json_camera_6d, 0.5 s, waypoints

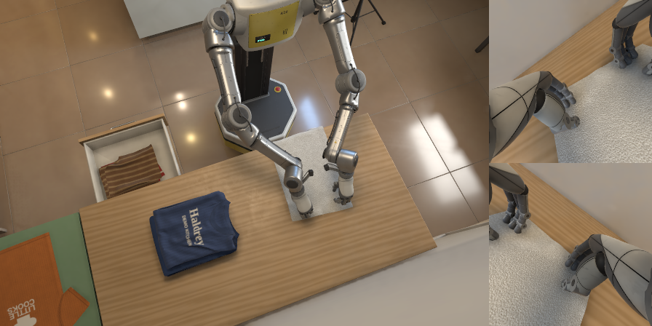R 276 200 1665, 6 24 97, 42 88 -25, 28, tips 15 29 134, 25 73 135, 7 73 136, -11 74 131. L 429 149 1685, -10 30 95, -25 -93 26, 28, tips 15 -29 134, 25 -72 136, 6 -73 135, -12 -73 131. Base. Camera 2459, 0 -33 -94
{"right": {"position": [0.276, 0.200, 1.665], "rotation": [0.907, -0.419, 0.044, 0.417, 0.875, -0.246], "gripper": 0.028, "thumb": [0.015, 0.029, 0.134], "index": [0.025, 0.073, 0.135], "middle": [0.007, 0.073, 0.136], "ring": [-0.011, 0.074, 0.131]}, "left": {"position": [0.429, 0.149, 1.685], "rotation": [-0.962, 0.213, -0.172, -0.254, -0.931, 0.263], "gripper": 0.028, "thumb": [0.015, -0.029, 0.134], "index": [0.025, -0.072, 0.136], "middle": [0.006, -0.073, 0.135], "ring": [-0.012, -0.073, 0.131]}, "base": [0.000, 0.000, 0.000]}

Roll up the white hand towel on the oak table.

{"right": {"position": [0.285, 0.225, 1.658], "rotation": [0.907, -0.418, 0.049, 0.416, 0.874, -0.249], "gripper": 0.028, "thumb": [0.015, 0.029, 0.134], "index": [0.025, 0.073, 0.136], "middle": [0.007, 0.073, 0.135], "ring": [-0.011, 0.074, 0.131]}, "left": {"position": [0.438, 0.172, 1.680], "rotation": [-0.962, 0.213, -0.173, -0.253, -0.931, 0.262], "gripper": 0.031, "thumb": [0.015, -0.028, 0.134], "index": [0.025, -0.073, 0.136], "middle": [0.007, -0.078, 0.136], "ring": [-0.012, -0.073, 0.131]}, "base": [0.000, 0.000, 0.000]}
